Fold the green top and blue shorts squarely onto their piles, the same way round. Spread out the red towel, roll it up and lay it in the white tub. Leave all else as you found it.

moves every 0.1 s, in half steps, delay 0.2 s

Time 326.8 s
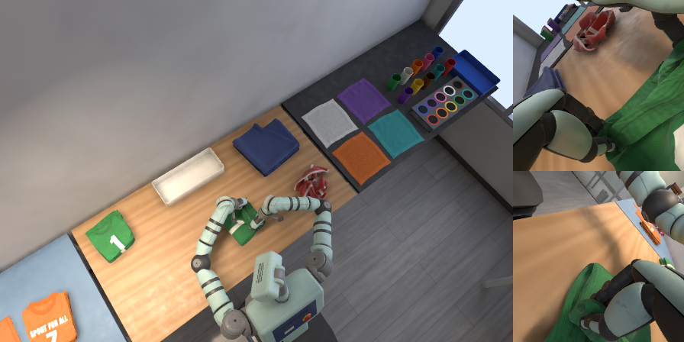C567 R523958364496600497421495439002t512525604i517538604m503540606e610940386 L507958392500600500421500439001t514469605i518456606m504456604e460930314

R502494501505500494500t501482500i500530501m501528500 L501496498504500497500t499524500i500476499
R502496501505500494500t501477500i499527498m502522498 L501496498502500496500t499526500i499475499m500480500
R504496500505500494500t500487499i499514498m502512498 L503496499502500496500t500514500i500485499m500490500
R504496500504500496500t500496500i500505500m501505500 L503496499504500496500t500504500i500495500
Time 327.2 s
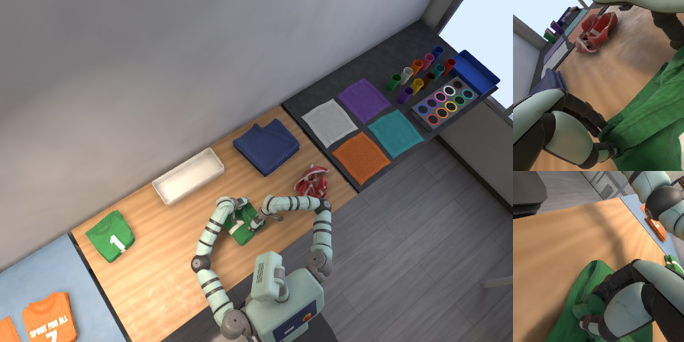C567 R524958365500600500421500439027t513519605i518558607m502560606e609938386 L507958393502600502421503439026t513479605i518443606m503439605e460931314

R504496500503500495500 L503496499504500496500m500499500
R504496500503500495500 L503496499502500496500i500501500
R503496499504500496500i500499500m500499500 L503496499502500496500
R503496499504500496500 L504498500504500496500
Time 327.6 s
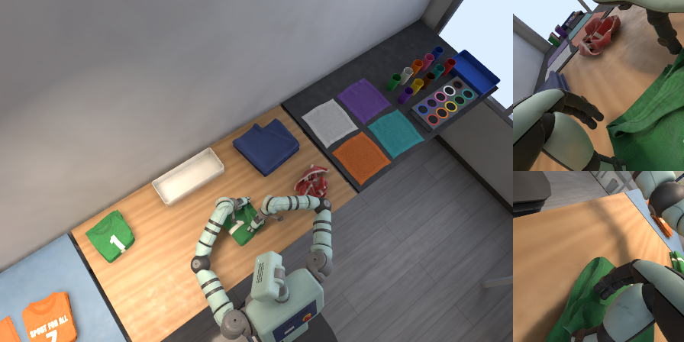C567 R525958366504600503421505439052t513507604i517572606m504571605e609936387 L508958394505600504421507439051t513493605i518428605m503429605e459932313

R504496500504500496500 L504498500504500496500
R504496502504500496500 L503496499504500496500
R504496502505500494500 L503496499504500496500
R504496500504500493500 L503496499503500495500
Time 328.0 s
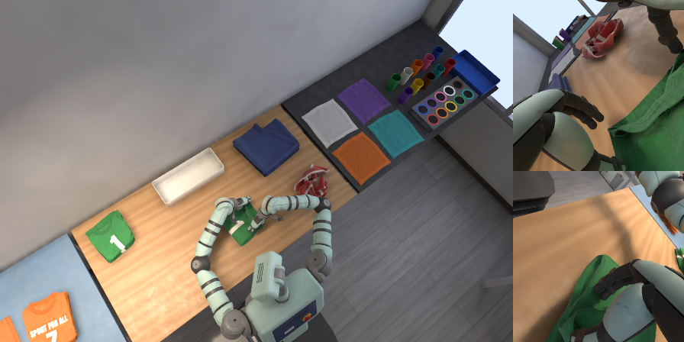C567 R526958367508600506421510439051t513508605i518571606m504571605e608934387 L509958394508599506421510439051t513492605i518429605m503429605e459933313

R504496500503500495500 L503496499502500496500
hold
hold
hold
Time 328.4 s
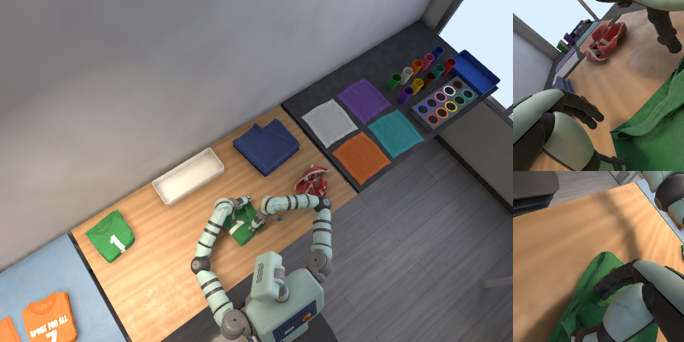C567 R527958367512599508422515439050t513508605i518571606m504571605e607932387 L509958395511599508422514440051t513492605i518429605m503429605e459935313

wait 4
R504502502 L505502498501500498500
R508506506 L511506501
R509508509e506516496 L515508501
R509506509e506516496 L515508501
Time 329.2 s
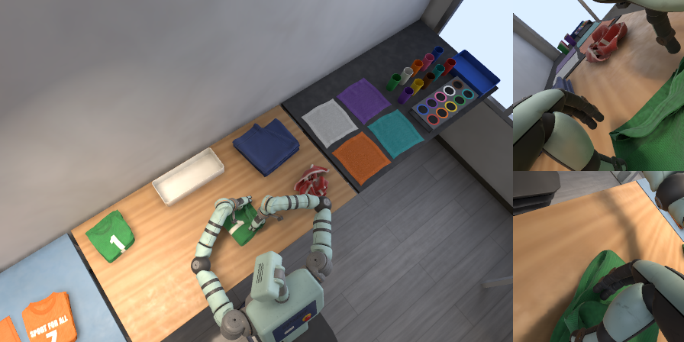C567 R528958368512599509422515439050t513508605i518571606m504571605e608932387 L510958395512599509422515440051t513492605i518429605m503429605e459935313

R512502508 L513504505
R516498508 L514498507
R518498509 L516496508
R518498509 L517496506
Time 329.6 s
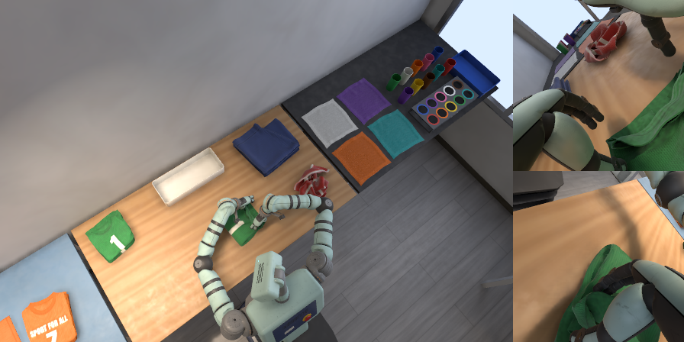C567 R530960371512599509422515439050t513508605i518571606m504571605e610934386 L514960397512599508422515440051t513492605i518429605m503429605e462936314

R515498510 L515496505
R515496510 L514496507
R516496508 L516496508503502499500
R516498508 L514496507
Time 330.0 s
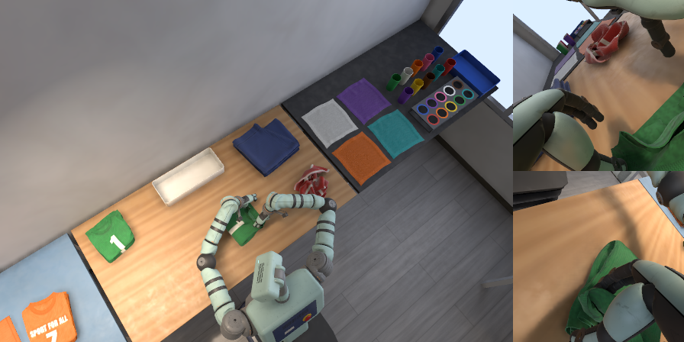C567 R534960373512599509422515439050t513508605i518571606m504571605e614933386 L517960399512599508422515440051t513492605i518429605m503429605e466935316

R518498509 L514496507500500500500
R518496509 L514498507
R516496508 L514498507
R515498510 L514496507
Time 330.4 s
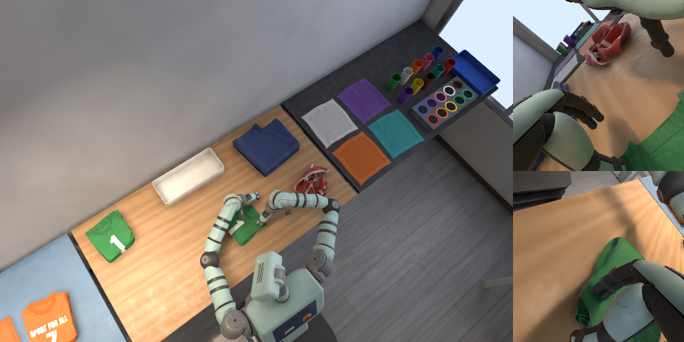C567 R539960376512599509422515439050t513508605i518571606m504571605e619932384 L521961402513599509421515440051t513492605i518429605m503429605e471934319

R515498510 L514496507
R516496508 L515496505
R510496503 L508496502
R503496499
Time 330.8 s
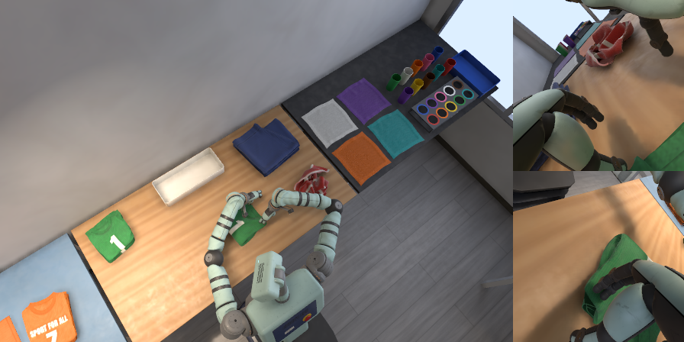C567 R542960379512599509422515439050t513508605i518571606m504571605e622932384 L524961404513599509421515440051t513492605i518429605m503429605e474933320

hold
hold
hold
hold
hold
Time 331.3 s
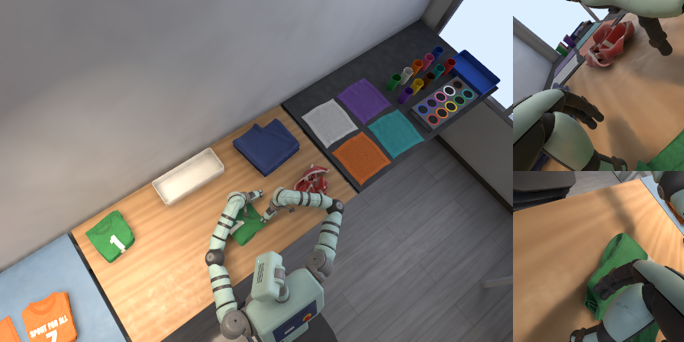C567 R543960379512599509422515439050t513508605i518571606m504571605e623931383 L525961404513599509421515440051t513492605i518429605m503429605e475933321

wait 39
R499494497t500499500i500501500m500501500 L502492496t500501500i500499500m500499500
R501476498t500494500i500506500m500506500 L504474497t500506500i500494500m500494500
R504456500 L503456499
R504446500 L503446499
R503448499501502503500 L501448498
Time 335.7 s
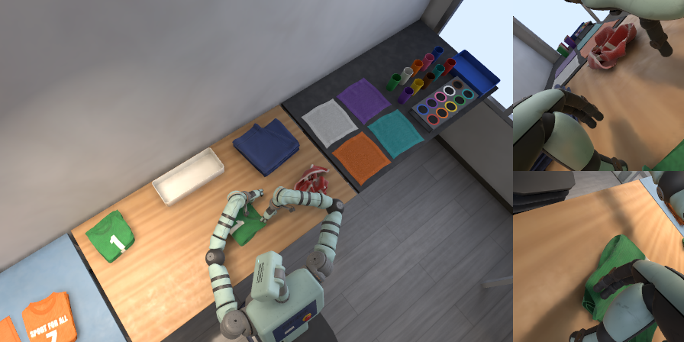C567 R543955379512599509422515439059t513504605i518575606m504575605e623929383 L525956405512599509421515440059t513496605i518425605m503425605e476930321

R491464500499514506500 L479464494500496500500
R480480499498528508500 L454480488503494499500
R474488498499534511500 L443490485503494499500
R473488495500534513500 L443490485501494498500e459500484
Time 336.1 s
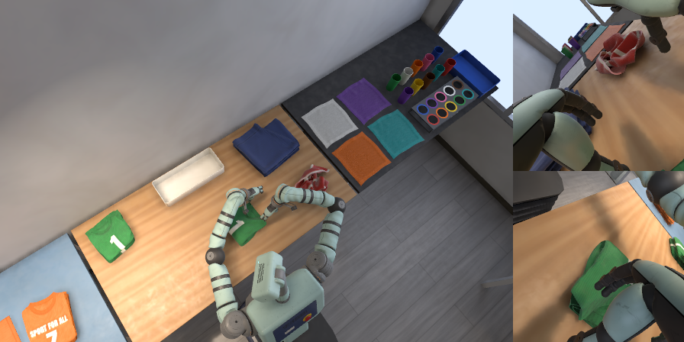C567 R541948380509599507415511448062t513502605i518576606m504576605e623925383 L521948404512599510423516438062t513498605i518423605m503423605e473927320

R476486495500534513500 L445488485501494498500
R476488495498532513500 L445488485501494498500
R475488496498532513500 L445488485500494500500
R474488498498534513500 L444490487500492500500
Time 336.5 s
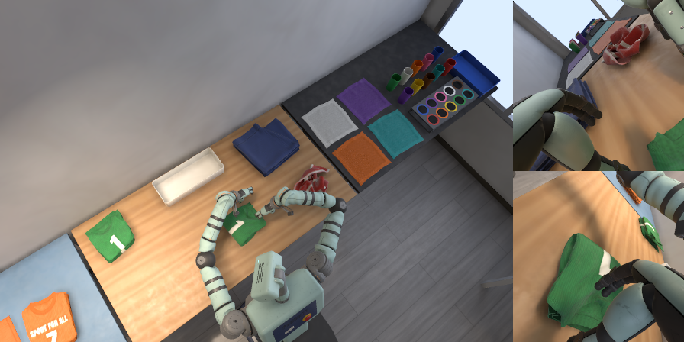C567 R536946379502600505405504469062t513502605i518576606m504576605e625925383 L510947402513599511426517435062t513498605i518423605m503423605e465927317

R475488496499534511500 L444490487501492498500
R476488495499534511500e491508504 L445488485503494499500
R476488495500532513500 L445488485503494499500
R475488496500532513500 L445490485500494500500
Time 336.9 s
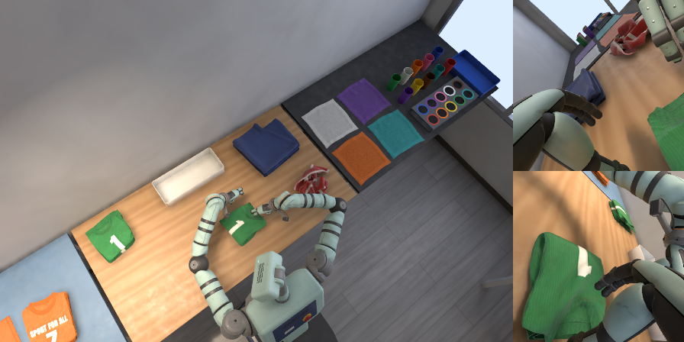C567 R529944379494600504400494498062t513502605i518576606m504576605e624925383 L496945400513598513430518431062t513498605i518423605m503423605e456927312

R475488496498534513500 L445488485500494500500
R474488494498534513500 L445488485501494498500
R475488496499534511500 L444488487501494498500
R473488495501534512500 L445490485503492499500
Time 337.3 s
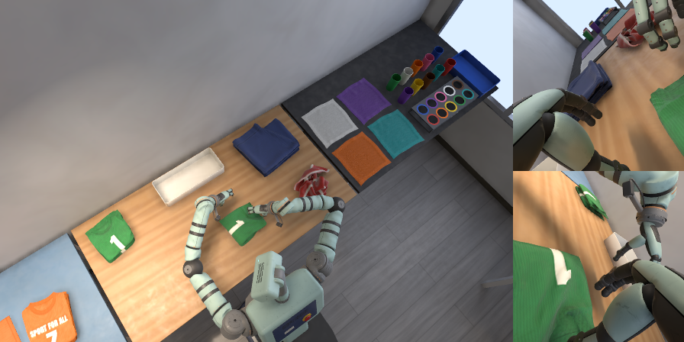C567 R524942379486599505403486520062t513502605i518576606m504576605e623924384 L485943397513598514433519428062t513498605i518423605m503423605e451928308

R460494491504532511500 L449494481505492498500
R444500487505532507500 L454498479506492496500
R436502485508532506500 L454500479507492495500
R436500485510532507500 L454500477508492493500
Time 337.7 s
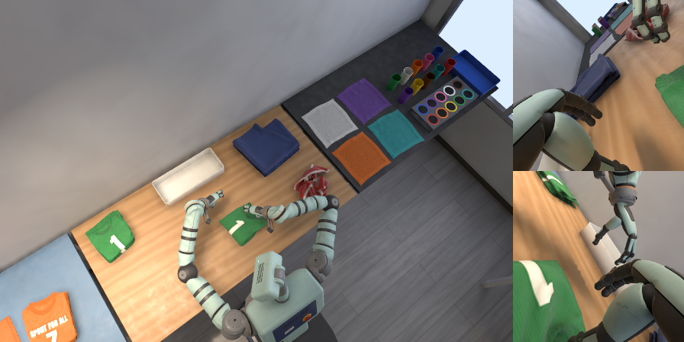C567 R516941378481598510413478543062t513502605i518576606m504576605e615924386 L473942395514598518437522425062t513498605i518423605m503423605e446928303

R436500485510532507500 L454500475507492495500
R437500484508530506500 L455500477509492496500
R438500485508530506500 L455500477509492496500
R437502486508532506500 L455500477507494495500
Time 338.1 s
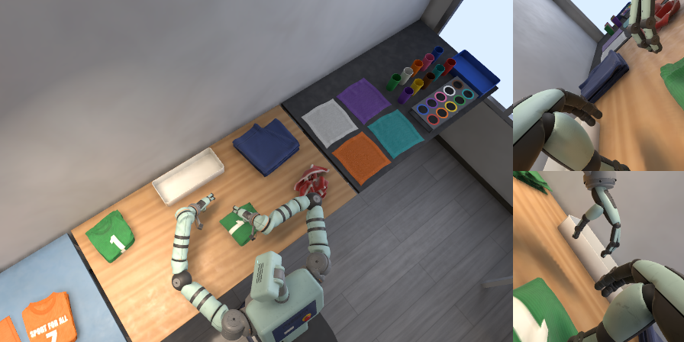C567 R500942375480595523429470563062t513502605i518576606m504576605e588923388 L462943390517595525444530423062t513498605i518423605m503423605e438934294

R437502486507532508500 L457500478507494495500
R437502486507532508500 L457500478507492495500
R439502487508532506500 L457500478507492495500e486512470
R439502487510532507500 L457500478510492494500e488510471
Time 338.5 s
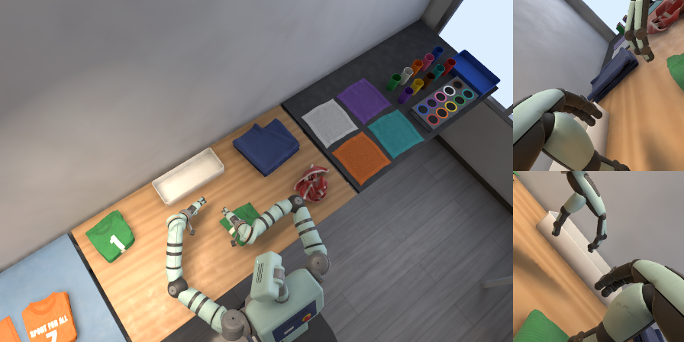C567 R487943374482593531445464575062t513502605i518576606m504576605e572921385 L453943386519593531449536422062t513498605i518423605m503423605e435936288

R439502487509530509500 L457500478509492496500e491514473
R439502487507530508500 L457500478507492495500
R439504487505532507500 L457502478507492495500
R443502489506530505500 L461500480507492495500
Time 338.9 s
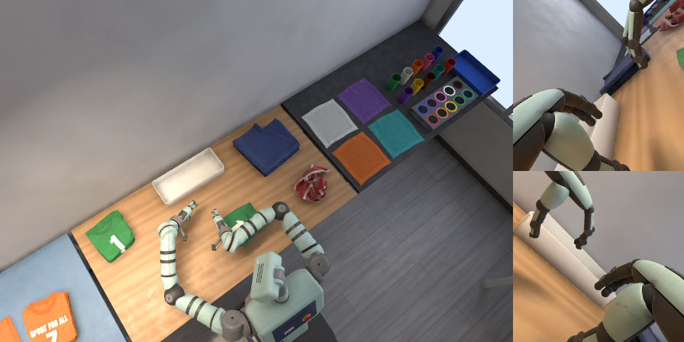C567 R471944371487589543469455584062t513502605i518576606m504576605e548918372 L441944381521590539456544422062t513498605i518423605m503423605e431940279

R468500493504518504500 L477498488
hold
hold
hold
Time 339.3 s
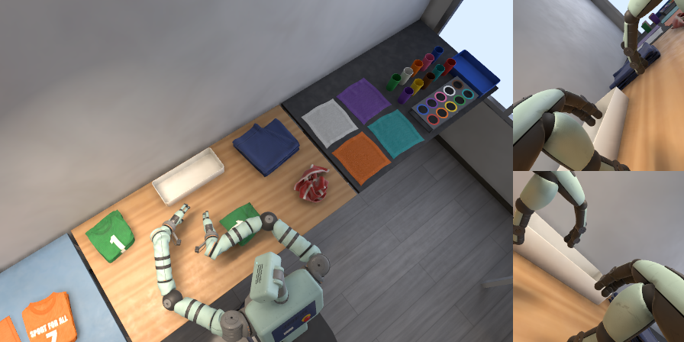C567 R462944370491587548483452586062t513502605i518576606m504576605e538918362 L435945378522588543460548422062t513498605i518423605m503423605e430941276

R504498497
hold
hold
R508498497 L504496500
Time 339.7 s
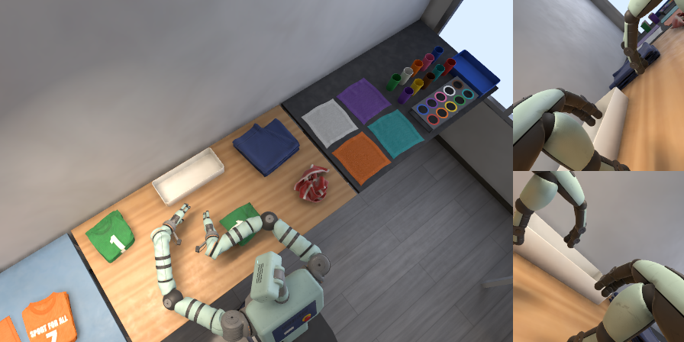C567 R463945370490588547483452586062t513502605i518576606m504576605e538918362 L435945379522588543460548422062t513498605i518423605m503423605e430941276

hold
R505496498
hold
hold
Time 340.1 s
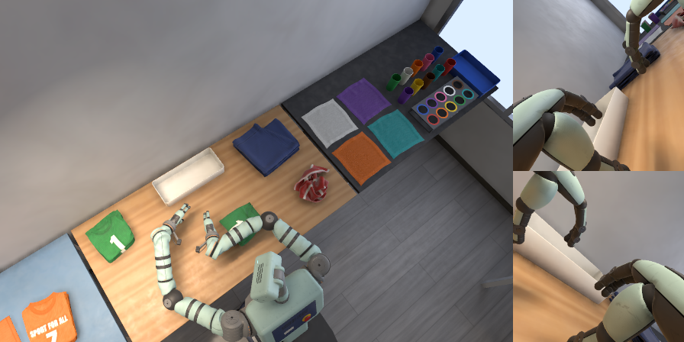C567 R463945370490588547483452586062t513502605i518576606m504576605e539918362 L435945379522588543460548422062t513498605i518423605m503423605e430941276

B499502497
B495508489
L504496497 B489518478
B483528467
B478536457
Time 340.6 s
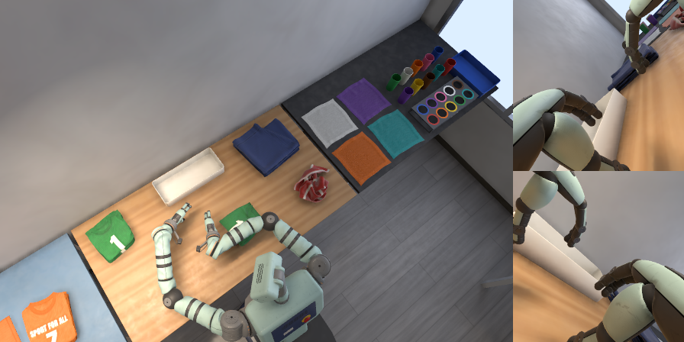C567 R465945370491588547485452587062t513502605i518576606m504576605e540918361 L437945380523588542458548422062t513498605i518423605m503423605e430941276

B474543448
B471548441
B470552436
B469555433
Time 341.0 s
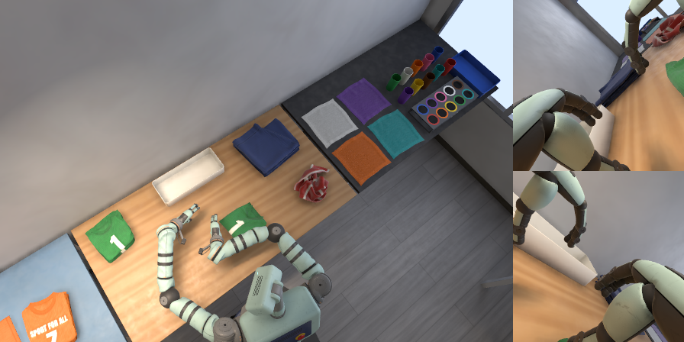C567 R474944365498588548497452588062t513502605i518576606m504576605e546918348 L448944379529588538448548429062t513498605i518423605m503423605e426941278

B468557432
B468556433
B469553436
B472548442
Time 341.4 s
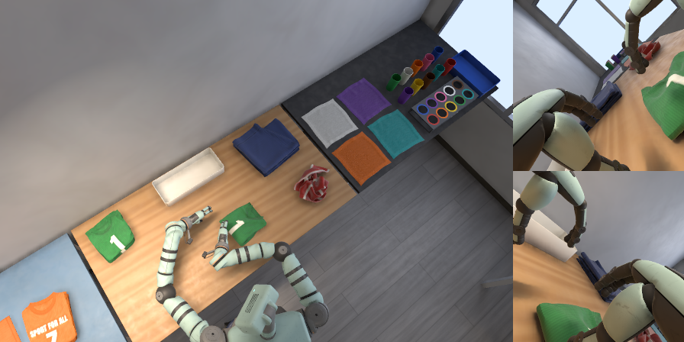C567 R486945356509588547517452586062t513502605i518576606m504576605e553918320 L464945375537588531433548443062t513498605i518423605m503423605e419941283

B475542448
B479535456
B484527467
B489518478
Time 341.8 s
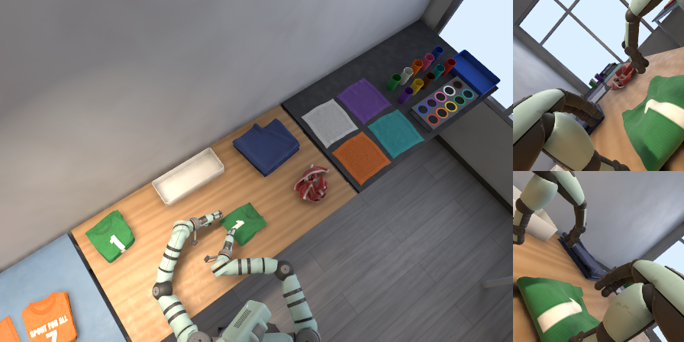C567 R494945349516588545530452582062t513502605i518576606m504576605e555918306 L475945371541588525425548454062t513498605i518423605m503423605e417941286

B495509489
hold
hold
hold
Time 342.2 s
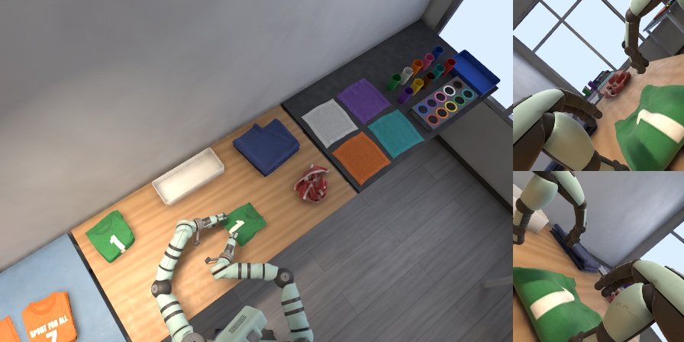C567 R496944346519588544535452580062t513502605i518576606m504576605e554918297 L478945369542588523423548458062t513498605i518423605m503423605e416941288

hold
hold
hold
hold
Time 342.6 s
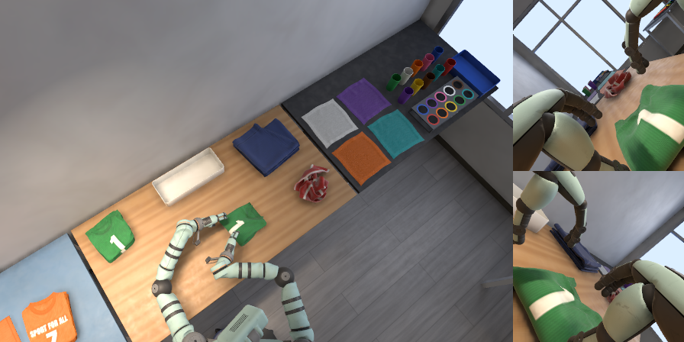C567 R496945346519588544535452581062t513502605i518576606m504576605e554918297 L478945369542588523423548458062t513498605i518423605m503423605e415941288

hold
hold
R512506499492502507500m500499500 L506506501494502508500i500502500m500501500
R519516503484504514500t500504500i500496500m500495500 L512516506486504515500t500495500i500505500m500505500
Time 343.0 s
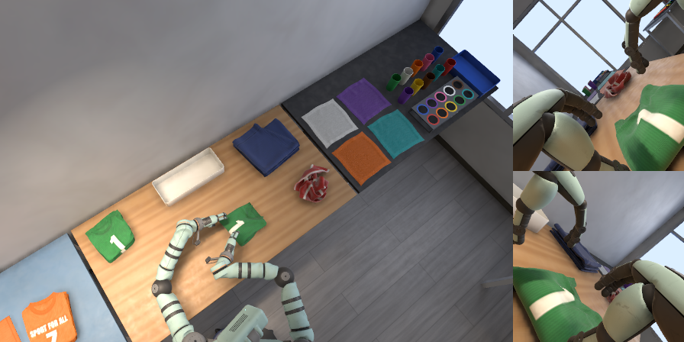C567 R496945346519588544535452581062t513502605i518576606m504576605e554918297 L478945370542588523423548458062t513498605i518423605m503423605e415941288

R523520507482504518500 L518520509482506518500t500491500i500505500
R523520507482504518500t500504500m500495500 L518520509482506518500t500496500i500505500m500505500
R522520505482502518500t500504500i500496500m500496500 L513518509484506519500t500497500i500505500m500505500
R522518505482502518500t500504500 L513518509484506519500t500501500i500501500m500501500
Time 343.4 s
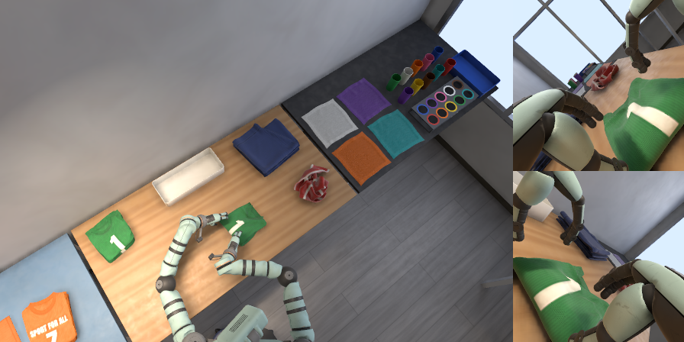C567 R499949348510594534541465584055t513505605i517573606m504572605e558920298 L481949371533594511417535457052t513493605i518428605m503428605e420938292

R522520505482504518500t500504500i500496500 L516518508484506519500t500491499i500506500m500503499
R521520506483504516500t500504500i500498500m500498500 L515518505484504519500t500500499i500501500m500502500
R514518503490502511500t501513499i500492499m500495499 L510518503491502513500t500497500i500504500m500503500
R505516498t500502500i500498500m500499500 L505516498t500501500i500499500m500501500
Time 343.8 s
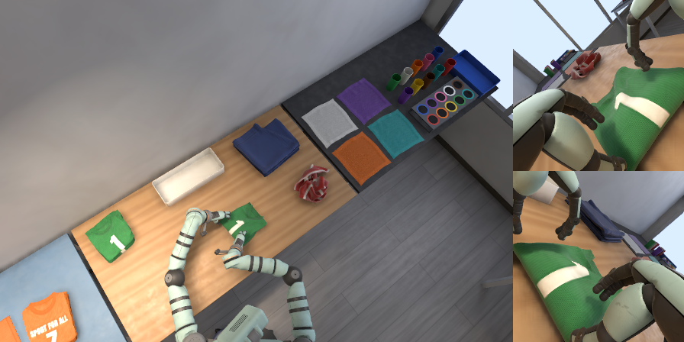C567 R503954349498598520546483587048t513509605i517569606m504569605e564924299 L483954373520598497411517457044t513489605i518433605m503431605e431932298

R501514498t500498500i500501500m500501500 L500514496
R501514498 L500512496
R504514497 L504512497
R504514497 L504514497
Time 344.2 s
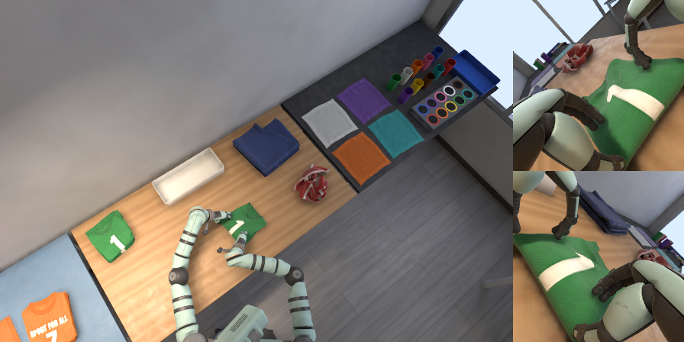C567 R504959350495598517547487587042t513512605i517567605m504567605e567927299 L483959374516599495410513458043t513489604i518433605m503433605e435931299

R504514497 L504516497
R504514497 L502514496
R504514497 L502514496
R502514496 L502512496
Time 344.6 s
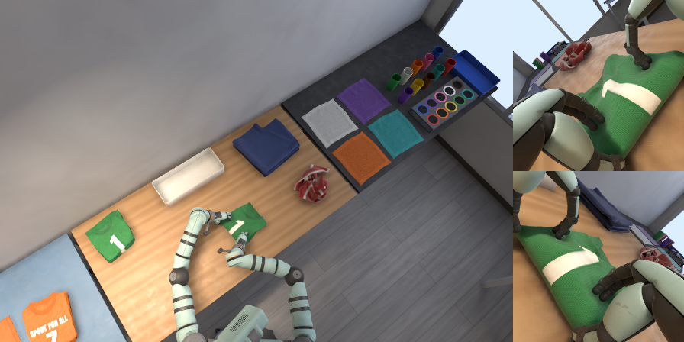C567 R505963350495598517547487587045t513511605i517568605m504568605e567929299 L484963374516599495410513458044t513489604i518433605m503433605e435933299

L502506496
R503500499
hold
hold
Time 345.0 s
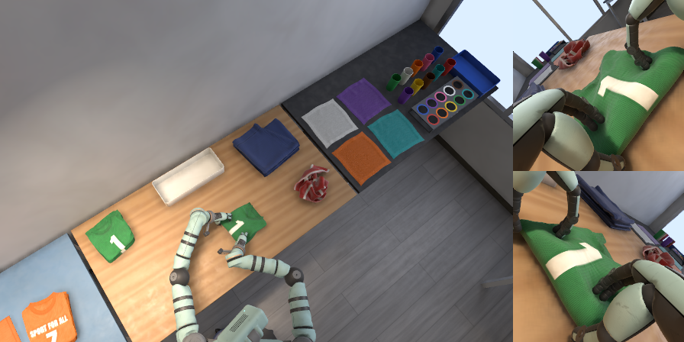C567 R505965350495598518547487587045t513511605i517568605m504568605e567931299 L484965374517598495410513457044t513489604i518432605m503433605e436935299

R502496496
hold
Ri501501500
L503496495
hold
Rm499501501
hold
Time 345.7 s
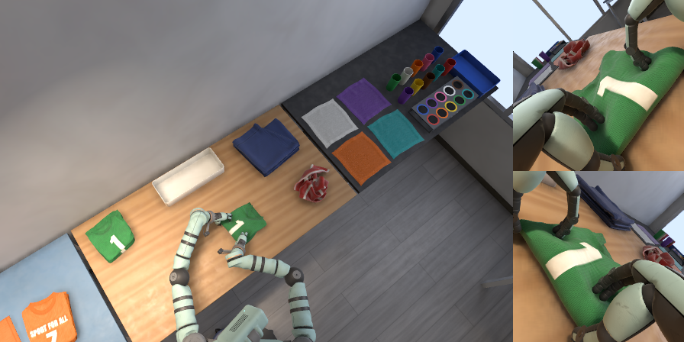C567 R505965350495598517547487587046t513511605i518569605m504568605e567931299 L484965374516599495410513457044t513489604i518432605m503433605e436935299

hold
Ri499500500 L502498496
R501500498i499499500
R501502498m500500499 L502498496
R501502498 L502500496
R503504499
R504504497m501499500
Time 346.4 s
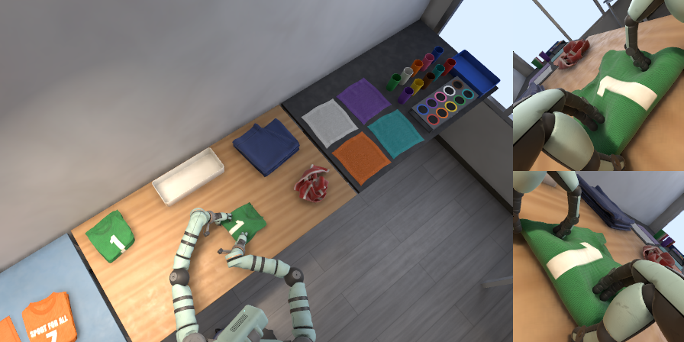C567 R505966350495598518547487587046t513510605i517569605m503569606e567931299 L484966374516598495410513457044t513489604i518432605m503433605e436935299

R502504496 L502498496
R501504498 L502500496
hold
R501500498498500499500 L502498496
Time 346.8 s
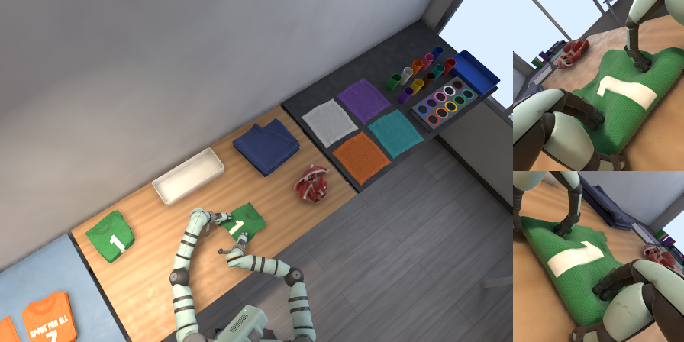C567 R505967350495598518547487587046t513510605i517568605m504569605e567932299 L484966374517598495410513457044t513489604i518432605m503433605e436935299

R501502498 L502498496
L502500496
hold
Ri501500500
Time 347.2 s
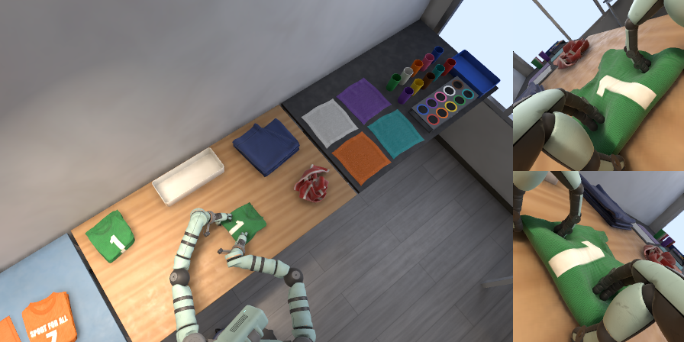C567 R505967350496598517547487587046t513510605i517568605m504569605e567932299 L484966374517598495410513457044t513489604i518432605m503433605e436936299

hold
Rm500500501
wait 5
Rm499499501
Ri499500500
R501502498 L502500496
R501504498
L502500496
L502502496
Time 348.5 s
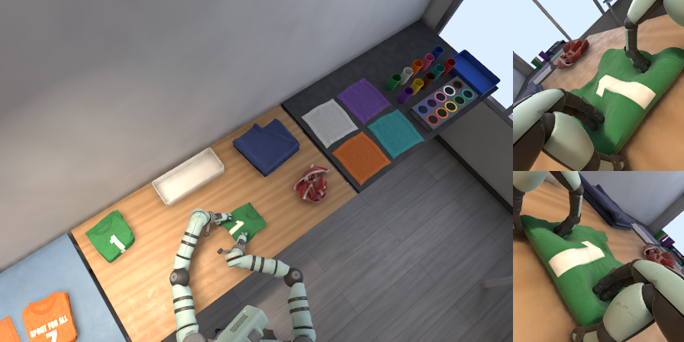C567 R505967350496598517547486587045t513510605i517568605m503568606e566932299 L484967374517598495410513457044t513489604i518432605m503433605e436936299

R502506496
Ri501500500m501500500
Lm500499500
L504502497
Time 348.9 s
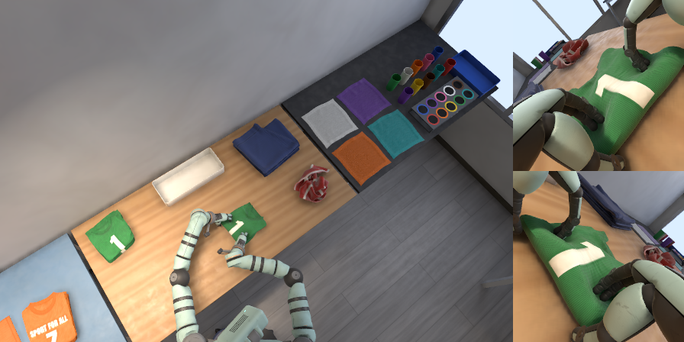C567 R505968350496598518547486587046t513510605i517568605m503569605e567932299 L484967374517598495410513457044t513489604i518432605m503433605e436936299

R503504499 Li500500501m500499501
hold
R501506498 L501502498
hold
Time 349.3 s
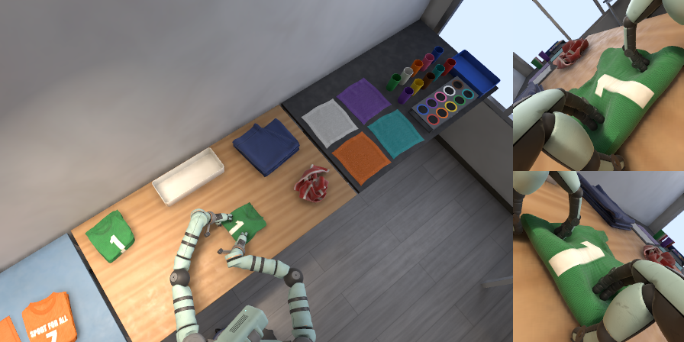C567 R505968350496598518547486587045t513510605i518568605m504568605e567932299 L485968374517598495410513457044t513489604i518432606m503432605e436936299

L502502496i501500500
Rm499500501 L502504496
Li501500499
Lm500500499
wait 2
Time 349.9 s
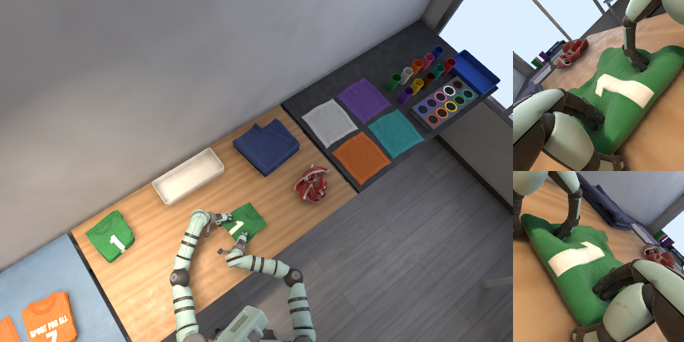C567 R505968350496598518547486587046t513510605i518568605m503569605e567932299 L484968374517598495411513457044t513489604i518432605m503432606e436937299

Rt500503500i500497500m500497501 Lt500497500i500503500m500503500
R502504501t500505500i500495500m500495501 L504502497t500495500i500505500m500504500
R504504502i500495500m500495500 L507502499
R504506502t500505500i500495500m500495500 Lt500496500i500505500m500504500
R504506502t500504500i500495500m500495500 L505502498t500496500i500504500m500504500
R504504502t500504500i500495500 L505502498i500504500
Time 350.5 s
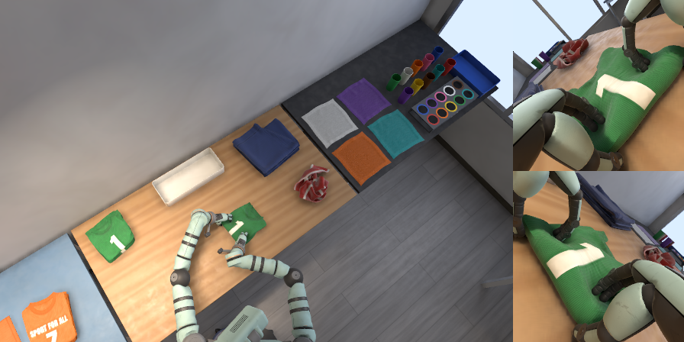C567 R505968351496598518547486587039t513514605i518565605m503566605e567932299 L485968374517598495411513457038t513485604i518435605m503435605e436937299

R504504502t500504500i500495500m500496501 L504502500t500496500i500504500m500504500
R504506502t500505500i500495500m500496501 L506502501t500496500i500504500
R503506504t500505500i500494500m500496501 L507502499t500496500m500504501
R504504504t500505500i500494500m500496501 L505502498t499496500i500504501m500504501
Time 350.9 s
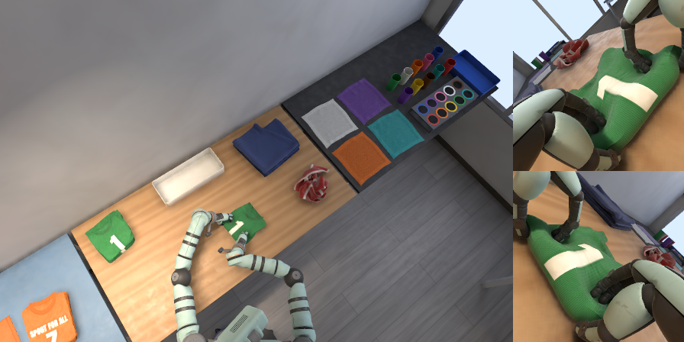C567 R505968352496598518547486587032t513517605i518561605m503562605e567932299 L486968374517598495411513457031t513482604i518439605m503439605e438936299

Rt500506500i500494500m500496501 L504502500t499495500m500504501
R504506502t500506499i500493499m500495500 L505502498i500504500m500505500
R504506504t500507499i500493499m500495500 L507504499t500495500i500506500m500506500
R504506504t500502499i500493499m500499500 L506504501t500494500i500506500m500506500
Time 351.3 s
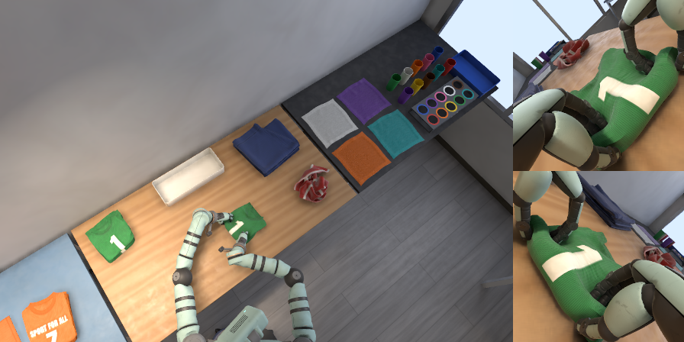C567 R506967353496598518547486587025t513520605i518557606m503558605e567932299 L487968375517598495411513457024t513479605i518443606m503443606e439936300

R504506504m500501500 L505502498t500494500i500506500m500506500
R504506504i500493499 L505504498t500493499i500507499m500506499
R504504504 L504504500t500492499i500507499m500507499
R504504504i500498499 L506504501t500496499i500507499m500507499
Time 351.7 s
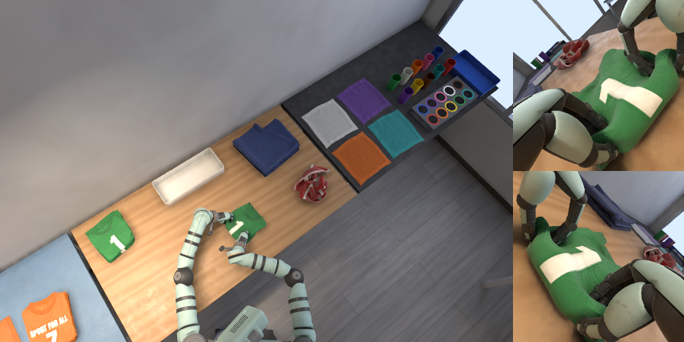C567 R506967354496598518547486587022t513519605i518552606m504555604e567932299 L488967375517598495410513457015t513476605i518448606m503448606e440935300

Rt501519495i499490496m500497500 Li500501499m500506499
R504506502t503531489i498482492m500493498 Lm500507499
Rt504537482i498477488m500490496
R503504499t504532484i500478489 L502504496t500486496i500507498m500504498
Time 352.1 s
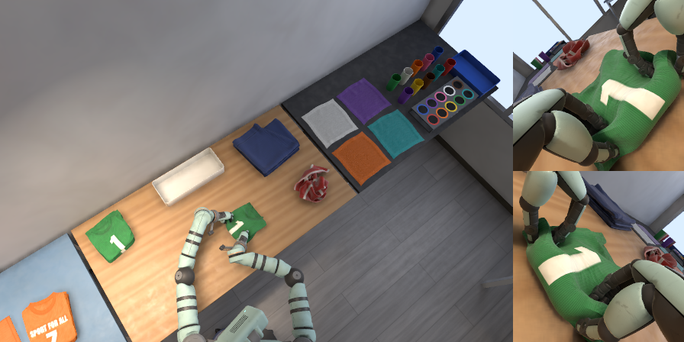C567 R507967355496598517547487587018t513521604i518550605m504554604e567932299 L489967376517598495410513457011t513476606i518452606m503453606e442935300

Lt502473489i499516494m501508495
R503506499i500477488m500492497 L502506496t504462480i498523489m501512492
Rt503530484i499476488 Lt504463480i498522489m501512493
Rt503531484m500491497 Li498522488
